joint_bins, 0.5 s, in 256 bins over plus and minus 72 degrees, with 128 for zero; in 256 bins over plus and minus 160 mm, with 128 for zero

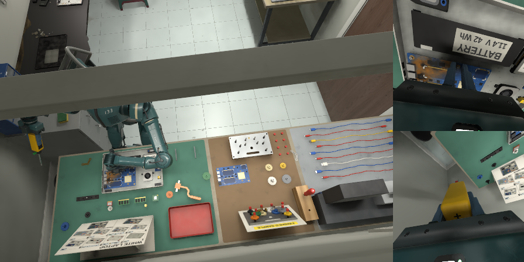R joints 116 76 -67 139 97 -105 70, 336 -289 350, 58 -8 -81, 14 99 0, 42. L joints 73 34 -91 119 -108 88 -78, 344 85 30, 0 0 -100, -28 96 0, 14. Torso joints 382. Base. Camera 650 662 1529, -39 -10 -92, -16 99 -3

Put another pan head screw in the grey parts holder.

128 128 128 128 128 128 128 74 128 128 128 128 128 128 128 13 128 128 128 128
